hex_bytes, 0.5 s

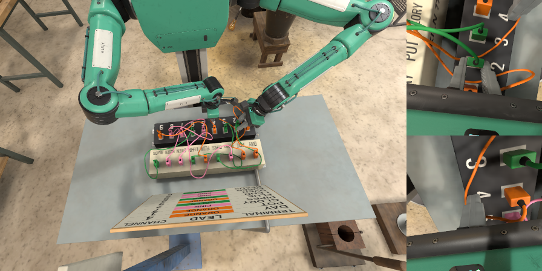R -9 761 458, -3 100 -1, 7 -1 -100, 0. L 110 732 406, -51 86 -5, -8 1 100, 24. Camera 818, -6 90 44, 100 7 0

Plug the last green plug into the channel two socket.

7437DE7F88008007FFFFF8038008018008007FFFEE
